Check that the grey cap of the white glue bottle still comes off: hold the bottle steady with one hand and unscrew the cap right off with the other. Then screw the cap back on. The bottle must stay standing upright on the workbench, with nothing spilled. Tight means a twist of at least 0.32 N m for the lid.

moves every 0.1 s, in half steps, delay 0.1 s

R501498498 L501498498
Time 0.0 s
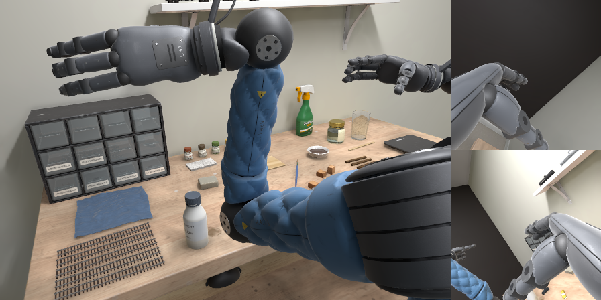C523 R580532425420515442441466573096t517487622i529606624m506607625r482607621e675588398 L457509364421519558560505580096t517513622i529394624m506393625r482393621e505578367

Lm500502500
Lm500519499r501511502
Lm500544486r504542495
Li500501500m500555464r505563468
Lm500541458r504551450
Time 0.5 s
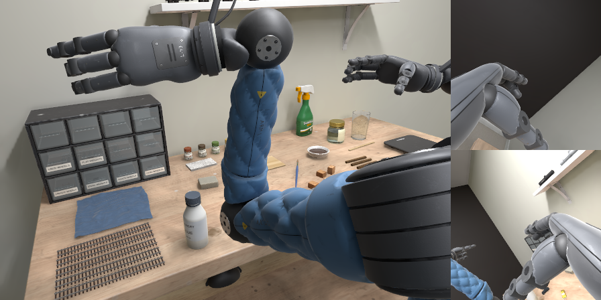C523 R580532425420515442441466573096t517487622i529606624m506607625r482607621e675588398 L457509364421519558560505580085t517513622i529394624m506428617r485423620e506578367

Lm500518470r501523457
hold
Lm500501494r500501493
Lm500500495r500499495
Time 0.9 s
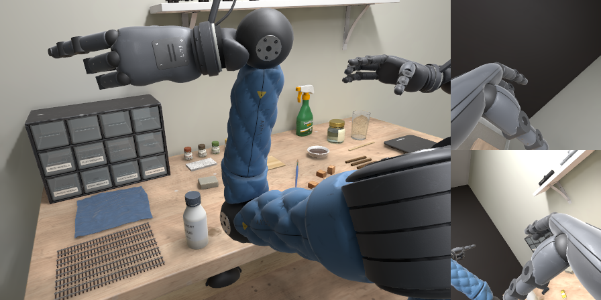C523 R580532425420515442441466573096t517487622i529606624m506607625r482607621e675588398 L457509364421519558560505580071t517513622i529395624m506456579r487461571e506578367

R501502498 L501502498e515506508
R499512498e504512505 L499512498e541516522
R500528500e508524508 L500526500e556526532
R502540501e508536508 L502540501e559536534
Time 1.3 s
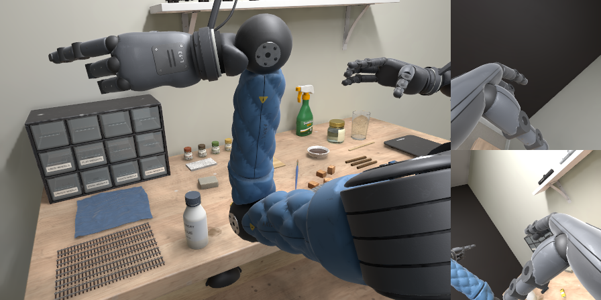C523 R580535425420515442441466573096t517487622i529606623m506607625r482607621e676591399 L457512364421519558560505580071t517513622i529395624m506456575r487460567e513581371

R502550499e507546504 L502550499e557546528
R499548498e505546505 L499548498e548542522
R499544496e504544505 L499544496e537538521
R501540496e504542507 L501540498e531532523
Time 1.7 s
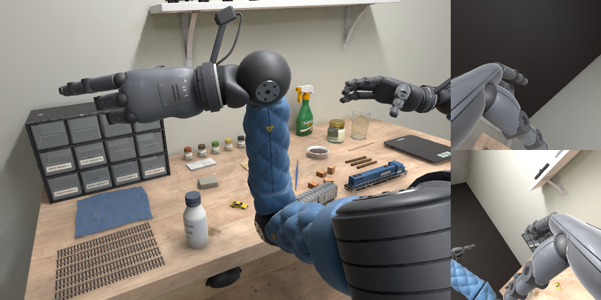C523 R580547426420515442441466573096t517487622i529606624m506607625r482607621e678601400 L457523365421519558560505580071t517513622i529395624m506456575r487460567e523590377

R501538498e503542510 L501536498e552520531
R501536498e501540512 L499538502498500501500e565514534
R501536498500500500500e503542512 L498544509498500499500e548528524
R499538498e503542510 L497550513496498499500e522546511
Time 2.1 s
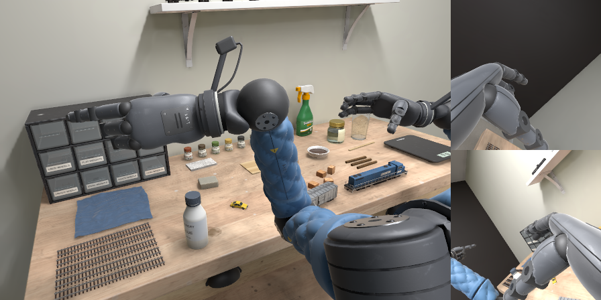C523 R580554426420515442441467573096t517487622i529606624m506607625r482607621e679608401 L457531366421520558560506580071t517513622i529395624m506456575r487460567e532593382

R499536496e503542510 L495550512496498499500e506554507
R501534496e503540512 L495550514496500499500e500554506
R501528496e504536515 L497540511498500499500e493544512
R500516494e502526516 L498522507e492526515
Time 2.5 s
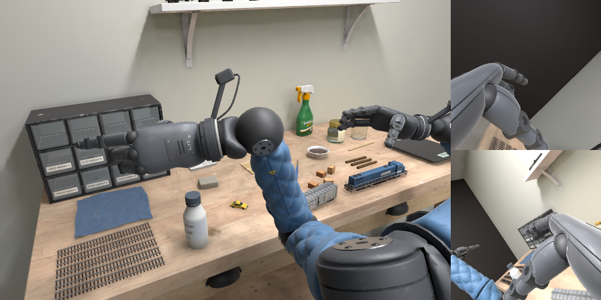C523 R580563426420515442441467573096t517487622i529606624m506607625r482607621e680617403 L456543369421522557560508580071t517513622i529395624m506456575r487460567e534603384

R500502494e501510510
hold
hold
hold
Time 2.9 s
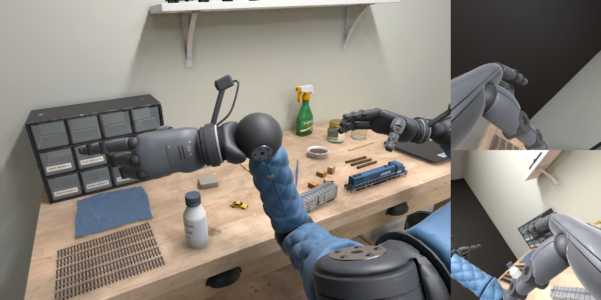C523 R580564425420515442441466573096t517487622i529606624m506607625r482607621e681620405 L456544370421522557560507580071t517513622i529395624m506456575r487460567e533606387

hold
Rt500504501i500496501m500496500r500496500 L499500502t500496501i499509501e494512493
R499498498t500509502i499491501m500490500r501490500 L498500507t500490502i499515502e485516490
R497498497t500510501m500488500r501489500 L492498517498504501500t500490501i499515501e472520487
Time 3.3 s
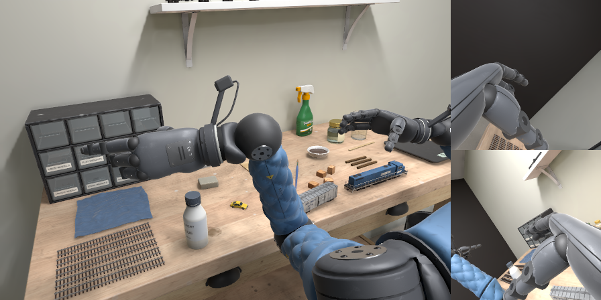C523 R580564425420515442441467573096t517490623i529603624m506605625r482604621e681620405 L456545371421522557560507580065t517510623i528401624m506456575r487460567e532606386

R493500498i500495500m500495500r500495500 L489498530495512504500t500488500i499513500e460524484
R489502499t500501500i500499500r500497500 L487500535489522505500t500488500i499510500e444528478
R485502498499502498500t500507501i500494501m500498500 L485500535483532507500t500488500i500505500e429526474
R479502498t500502500i500498500 L486498533482538509500t500493500i500502500e423522467
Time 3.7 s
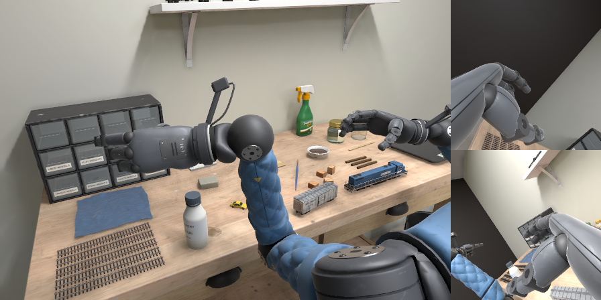C523 R578565425420515442441467573083t517497624i528596625m506597625r483596621e680620406 L453545378428524565568514572042t517495623i527417625m506456575r487460567e523611383

R474504497499502496500t500506500i500497500m500499500r500499500 L488500532482540509500t500499500e421518461
R468506498t500511500i500495500m500497500 L489500530482540509500t500495500i499507499m500500499r500500499e430512463
R463508500499502496500t500498500i500501500m500499500 L491502529480540510500t500499500i500501500m500500499r500501500e447504473
R458510499496502495500 L493500529480540510500t500496500i500504500r500500499e447502471
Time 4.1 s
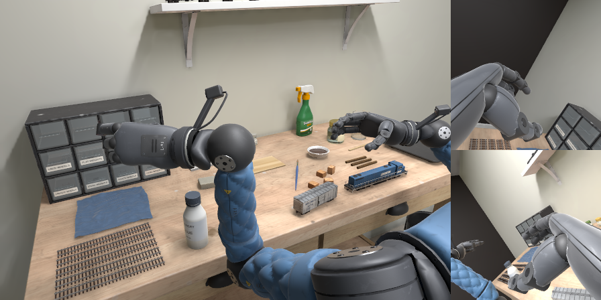C523 R572566425420516443441469574068t517507624i528590625m506594625r483595621e677619407 L451546386447530579584528546034t517489624i526422625m506456575r487460566e507614376

R456510499496502495500m500501500 L493500527480540510500t499500500i500497500m500500501r500500501e451498472
R451510497498504494500 L492502523482540509500e464494481
R448514498498504494500 L494502524482540509500t500501500
R448514498498504494500 L499502525480540510500
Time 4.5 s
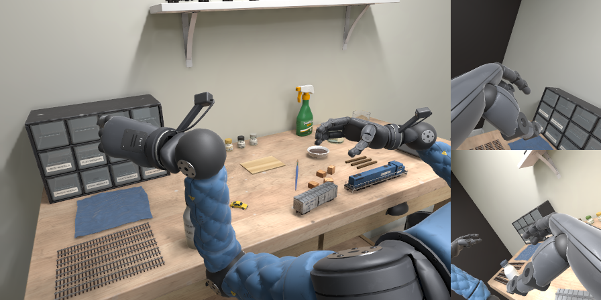C523 R560570425419519444441473576077t517500624i528594625m506594625r483594621e668619410 L450547393472542587591540510034t516488624i527419625m506456575r487460567e495612370

R448514498496504495500 L499502525482540509500
R449514497496504495500 L500504523482540509500r500500499
R449514497498504494500 L502506524482540509500
R449514495498504494500 L504506522480538510500
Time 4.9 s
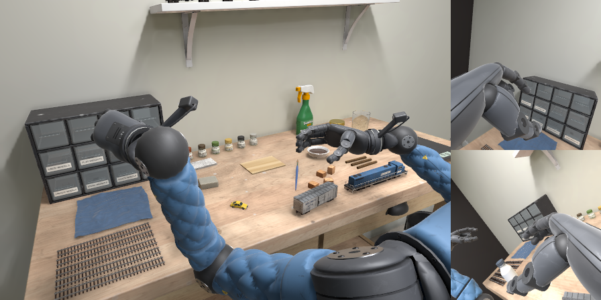C523 R550573426419521446442477578078t517500624i528594625m506594625r483594621e661618411 L450549398493552585587545481035t517489624i527419625m506456575r487460567e491609369

R449514495496504495500 L506508521480538510500e470486481
R449514495496502495500 L508508521482540509500e459494463
R448516493498502494500e472480512 L507510519482540509500e454498452
R448516493498504494500e483466521 L511512516482538509500e453496451
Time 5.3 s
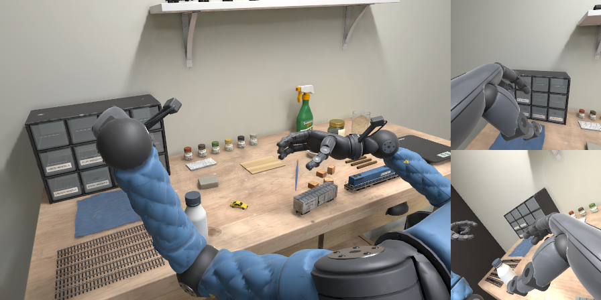C523 R538577425419523446442482580078t517500624i528594625m506594625r483594621e652618412 L452552403513564576574545449035t517489624i527419625m506456575r487460566e484606365

R451516495496504495500e478472516 L515514517482538509500e455492450
R452516492496504495500 L516514514482540509500e458488451
R452518492498504494500 L515514510480540510500e460482453
R450518491498504494500 L517514508480540510500e463478454
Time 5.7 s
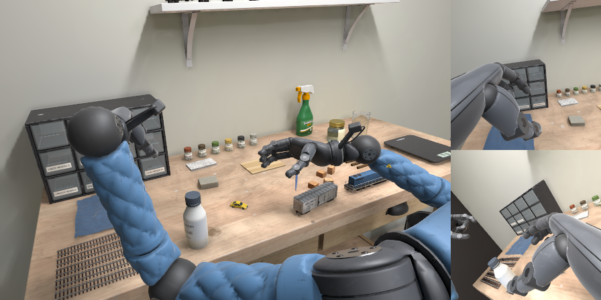C523 R524582424418526448444486582078t517500624i528594625m506594625r483594621e644613414 L455557407529577556548539421035t517489624i527419625m506456575r487460566e471603351

R452518490496504495500 L521516507481540507500e465474456
R451518488496504495500 L521516507481538507500e468472459
R451518488498504494500 L522516504482538509500e472466464
R453520488498504494500 L521516502482540509500e475464469
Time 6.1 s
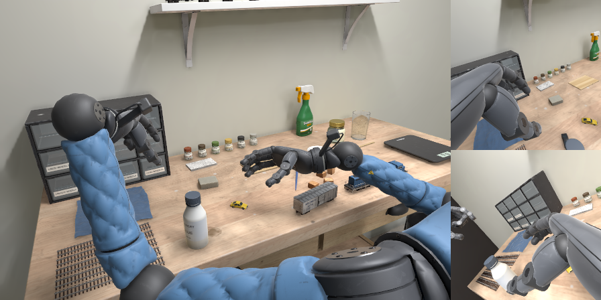C523 R513587422418528450446490583078t517500624i528594625m506594625r483594621e634612412 L459562407538586533520528406035t517489624i527419625m506456575r487460566e464596342

R455520485496504495500e461484494 L523518502482540509500e479462477
R454522483496504493500e468472505 L525520499482538509500e483462484
R454520483498502494500e469464508 L525520499482538509500e487462491
R456522483498502494500e468470503 L526524497482538509500e491464498
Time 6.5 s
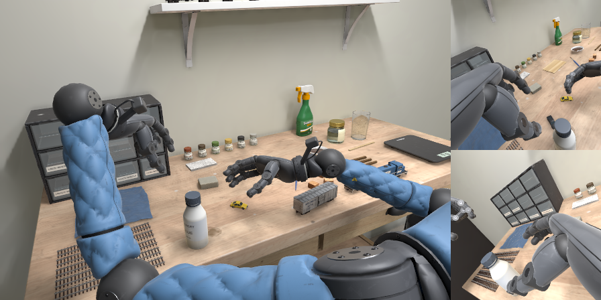C523 R502592419419531451447495585078t517500624i528594625m506594625r483594621e627608412 L464567407538592509489514402035t517489624i527419625m506456575r487460566e460587338

R458522482496504495500e466474497 L526524495482538509500e495468505
R462520481498504494500e467476494 L527526493481536507500e499474511
R468518482499504496500e472478495 L525524493485532506500e501482512
R477514484499502496500e478484496 L521520492489524505500e503490510
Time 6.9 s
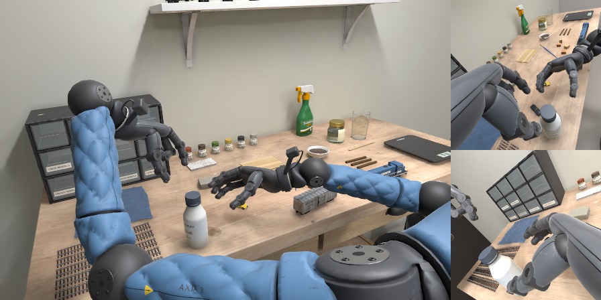C523 R494597416419533452448498586078t517500624i528594625m506594625r483594621e621604411 L468573405533594488465500406035t517489624i527419625m506456575r487460566e459582338

R484510488e482488496 L517516493491516505500e502494506
R492504492e489488499 L513510494495510504500e501494502
R499500496500502500500e495488504 Le500494500
R501498498 L506498498
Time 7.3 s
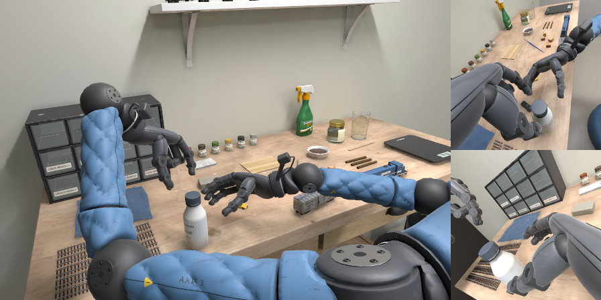C523 R490599414419534453449499586078t517500624i528594625m506594625r483594621e618600411 L471576404528594480455494411035t517489624i527419625m506456575r487460566e459580339

L504498499500500500500
hold
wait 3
R505496496 L503496497
R507494496 L505494496
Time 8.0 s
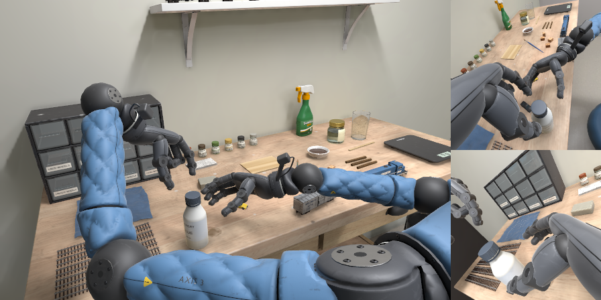C523 R490599414419534453450499586078t517500624i528594625m506594625r483594621e618600411 L471576404528594480455494411035t517489624i527419625m506456575r487460566e459580339

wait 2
L503496497
hold
R501498496
R496500493 L504498499e499496498
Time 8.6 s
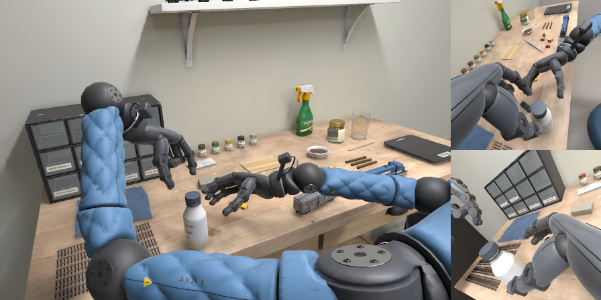C523 R491599414419534453450500586078t517500624i528594625m506594625r483594621e618600411 L471576404528594480455494411035t517489624i527419625m506456575r487460566e459580339

R489504489e487486499 L506502500e498494494
R479510483e478480496 L509504502e498496494
R469514479e468480488 L509508504e499498496
R464514475e462480483 L509510502e498500494
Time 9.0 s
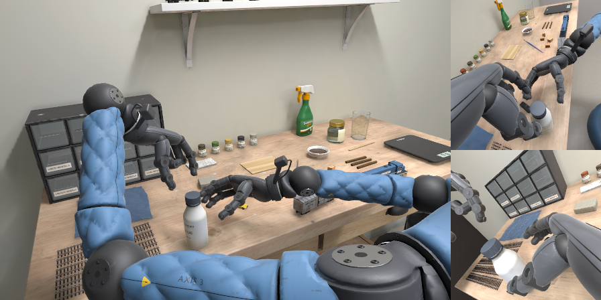C523 R486601411419534453450500586078t517500624i528594625m506594625r483594621e614598409 L472577405528594480455494411035t517489624i527419625m506456575r487460566e458579336

R464514475t500502500i500497500m500496500r500496500e462480481 L509510502e499500496
R469512479t500504500i500496500m500495500r500495500e466480482 L509510504
R479508483500500500500i500496500m500495500r500495500e473482485 L511510501
R489504491t500503500i500496500m500495500r500495500 L509510502
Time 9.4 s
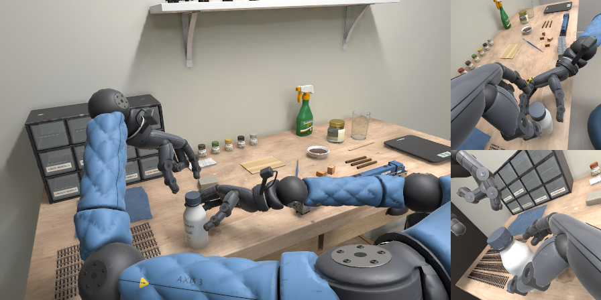C523 R479605407419534453449499586073t517502624i528591625m506591625r483591621e608595406 L473580405528594480455494411035t517489624i527419625m506456575r487460566e458579335

R496500493t500503500i500496500m500495500r500495500 L508510500
Rt500503500i500496500m500495500r500495500 L508512500
Rt500503500i500496500m500495500r500495500 L506510500
Rt500503500i500496500m500495500r500495500 L506510500
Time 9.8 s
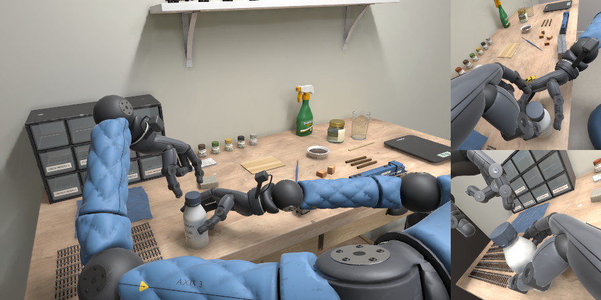C523 R477606406419534453449500586064t517505624i527587625m506585625r484585621e606594405 L474583406528594480455494411035t517489624i527419625m506456575r487460566e458581334

Rt500504500i500496500m500495500r500495500 L506512500
Ri500495500m500495500r500495500 L506512498
Rt499504500i500495500m500495500r500495500 L506512498
Rt499504500i500495500m500495500r500495500 L506510498
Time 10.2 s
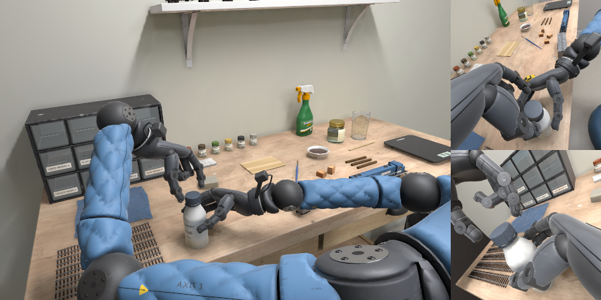C523 R477605406419534453449500586054t517509624i527582625m506579625r485579621e606594405 L475586406528594480455494411035t517489624i527419625m506456575r487460566e458582333

Rt500504500i500495500m500499500r500495500 L506510498t500496500i500504500
Rt500499500i500495500r500495500 L503510497t500494500i499506500m500500499
Ri499494500m500501500r500501500 L503506497t500499500i500501500
R504500499t500509499i500496499m500497499r500499500 L504502499t500499500i500502500
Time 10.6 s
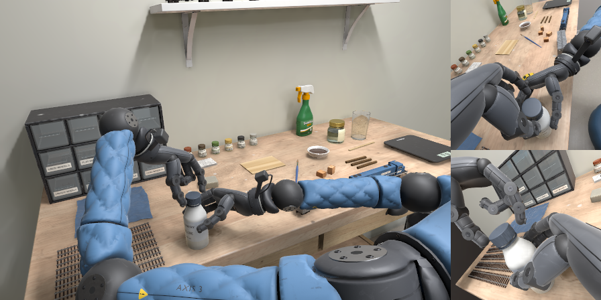C523 R477605406419534453449500586050t517510624i526576625m506577625r485574621e606594405 L476589406528594480455494411030t517486624i526422625m506456575r487460566e457583332

R504504499t501525496i499490497m500493498r500497499 Lt501487498i499513498m500500498r500500498
R503506497t503538491i499483495m500489497r500495499 Lt500501500i500501500m500500501r500500501
R501506498t502538491i498481495r500494499 L501498498t500502500m500500501r500500501
R502506499t502538490i498478495m500487497 Lt500506501
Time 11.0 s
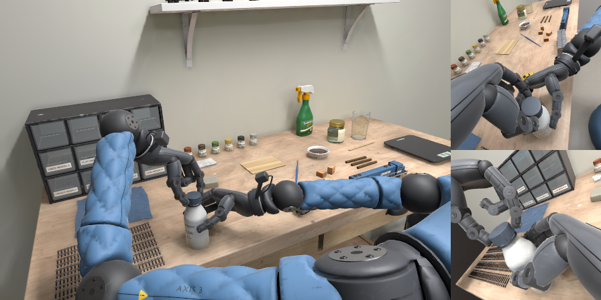C523 R477606406419534453449499586046t517512623i526575624m506575624r485574621e606594405 L476590406528594480455494411020t517480623i526430624m506456574r487460566e457583331

Lt500502500
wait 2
L503496497t500495500i500503500
L505496496t500494500i500504500
Li500504500
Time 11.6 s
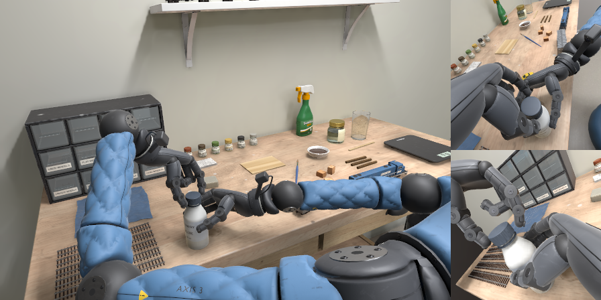C523 R477606406419534453449499586046t517512624i526574625m506575624r485574621e606594405 L476590406528594480455494411027t517484623i526424625m506456575r487460567e457584331

Lt500496500i500504500
Lt500496500i500504500
Lt500501500i500504500
Lt500502500i500504500
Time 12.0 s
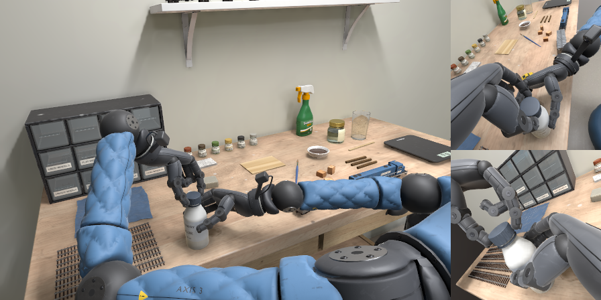C523 R477606406419534453449499586046t517512624i526574625m506575624r485574621e606594405 L476590406528594480455494411020t517479624i526430625m506456575r487460567e457584331

L503498497i500504500
L503498497500498500500t500493499i499505499
L503496497500492500500t502477495i499518494m500500497r500500497
L501496496500482500500t502475494i498521492
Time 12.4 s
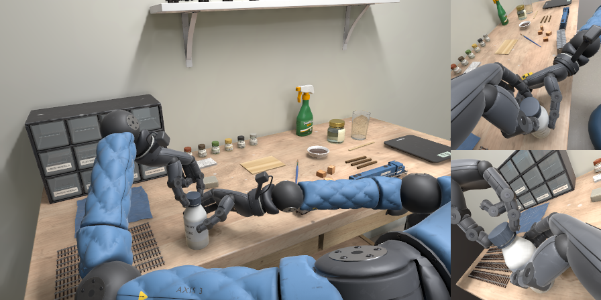C523 R477606406419534453449499586046t517512624i526574625m506575624r485574621e606594405 L476590406528594480456494410018t517479623i525433625m506456575r487460567e457584330

L501496496500468500500t503478494m500500497r500500497
L501496496500452500500t504476494i498523492m500500497r500500497
L498496494500440500500t507475493i498525490m500500497r500500497
L498496492500434500500t509471491i497529488m500500497r500500497
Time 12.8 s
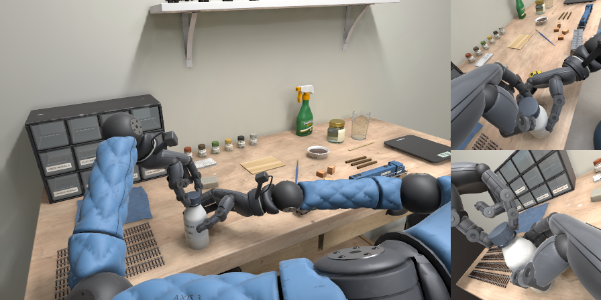C523 R477606406419534452449499586046t517513624i526575625m506575625r485574621e606594405 L476589405533594488483494402015t511476623i525434625m506456570r487460562e455581319

L500498492501430502500t512467489i498532485m500500497r500500497
L500498492501428502500t513464487i497535482m500500497
Rt501537490 L500498492500428500500t514462485i497537480m500500497r500499497
L502498493502426499500m500500497
